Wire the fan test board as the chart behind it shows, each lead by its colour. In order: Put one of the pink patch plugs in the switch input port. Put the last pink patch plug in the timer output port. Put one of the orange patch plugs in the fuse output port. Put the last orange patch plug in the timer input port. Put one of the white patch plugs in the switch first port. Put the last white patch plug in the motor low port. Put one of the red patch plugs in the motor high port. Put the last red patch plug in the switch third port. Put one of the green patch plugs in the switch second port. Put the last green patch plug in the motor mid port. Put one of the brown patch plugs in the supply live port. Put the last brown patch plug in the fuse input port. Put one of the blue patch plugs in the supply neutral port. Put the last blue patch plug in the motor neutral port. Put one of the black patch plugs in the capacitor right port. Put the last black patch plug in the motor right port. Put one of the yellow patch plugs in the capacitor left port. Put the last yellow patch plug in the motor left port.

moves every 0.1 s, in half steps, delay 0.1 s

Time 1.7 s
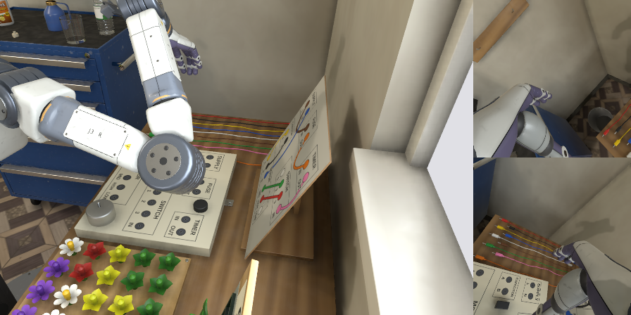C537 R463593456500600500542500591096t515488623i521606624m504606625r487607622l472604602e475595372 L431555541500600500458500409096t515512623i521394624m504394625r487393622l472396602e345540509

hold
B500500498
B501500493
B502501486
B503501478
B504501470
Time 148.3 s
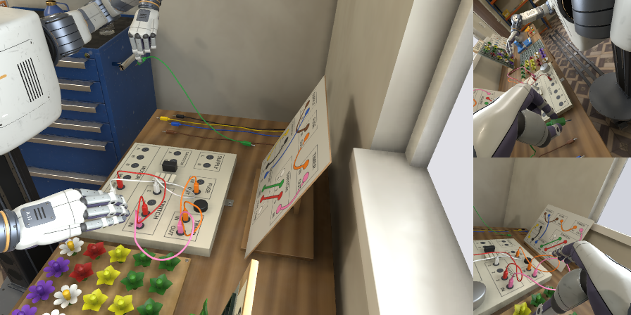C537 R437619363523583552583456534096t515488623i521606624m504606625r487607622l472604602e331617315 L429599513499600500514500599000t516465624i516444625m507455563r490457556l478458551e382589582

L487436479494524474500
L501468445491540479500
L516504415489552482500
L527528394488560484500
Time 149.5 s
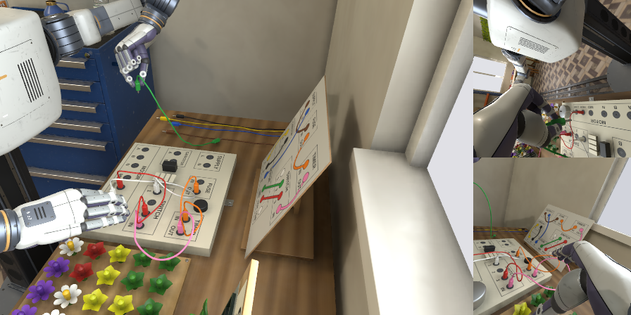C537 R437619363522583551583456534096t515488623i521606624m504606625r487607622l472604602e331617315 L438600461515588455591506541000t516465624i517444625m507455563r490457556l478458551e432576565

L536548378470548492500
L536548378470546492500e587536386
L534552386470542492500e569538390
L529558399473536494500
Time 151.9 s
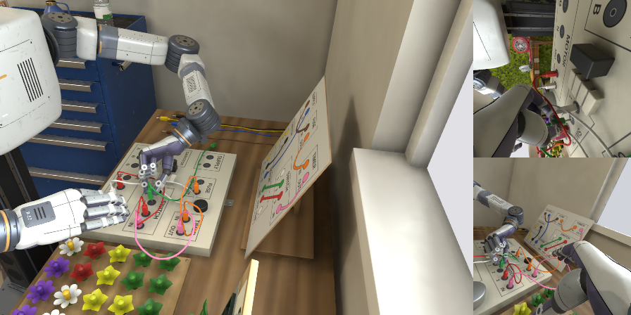C537 R437619363523583552583456534096t515488623i521606624m504606625r487607622l472604602e331617315 L450649417487564424599500483001t516465624i516444625m507455562r490457556l478458551e459603523

hold
hold
Lt501482494i503518493
Lt502479492i504521491
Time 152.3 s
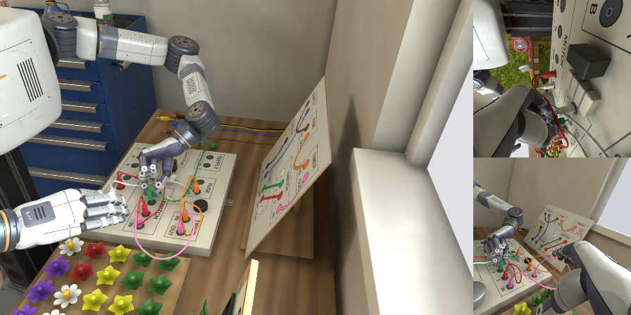C537 R437619363523583552583456534096t515488623i521606624m504606625r487607622l472604602e331617315 L450650417487564424599500483001t515465624i516444625m507455562r490457556l478458551e459604523

L501504498499500502500t503475490i505525488
L503508499t503473488i506528486
L502510501501500507500t503470486i506531484
L503512499502498513500
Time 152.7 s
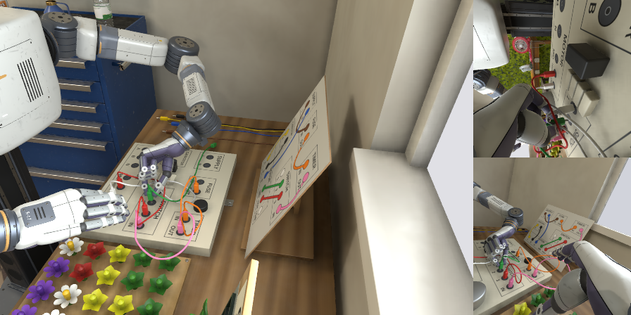C537 R437619363523583552583456534096t515488623i521606624m504606625r487607622l472604602e331617315 L450650416487564424599501483000t515464624i516444626m507455562r490457556l478458551e459604522

L503514499503498515500
L503514499502500517500
L503514499503500515500
hold
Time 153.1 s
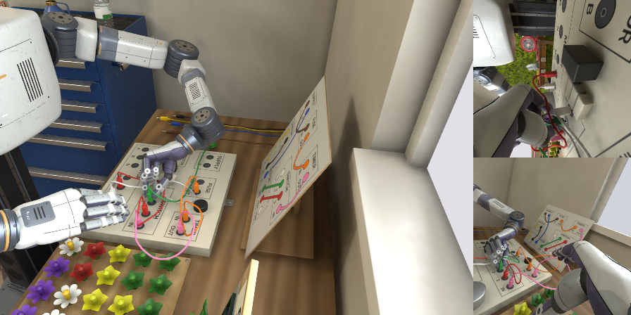C537 R437619363523583552583456534096t515488623i521606624m504606625r487607622l472604602e331617315 L450652417481563425598511484000t513463623i516443626m507455562r490457556l478458551e458607521

hold
hold
L500504500t506475489i505529486m500500501r500501501l500500501
L500498500t505487495i503516493m500501505r500501502l501502502
L501492498504500500500t504501500i500500498m500502509r500501505l501503505
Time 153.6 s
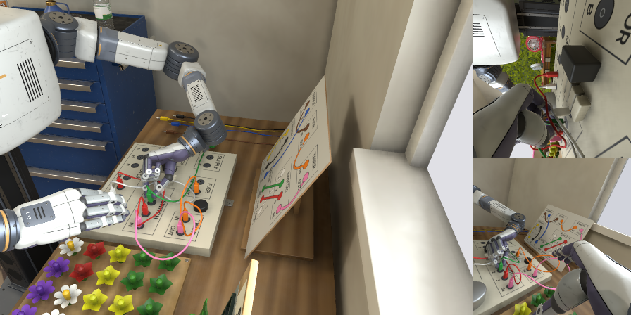C537 R437619363523583552583456534096t515488623i521606624m504606625r487607622l472604602e331617315 L450652417479563425598514484000t512463623i516443626m507455562r490457556l478458551e458608520

L500486496506502501500t503506501i499494500m500501506r500502506l501502507
L499478493508502502500t502506501i498494500m500500504r500501504
L498476492508502502500t500498500i499500500m500500505r500501505l500500504
L498482495508500502500t501491498i501508498m500500502r500500502l500499500
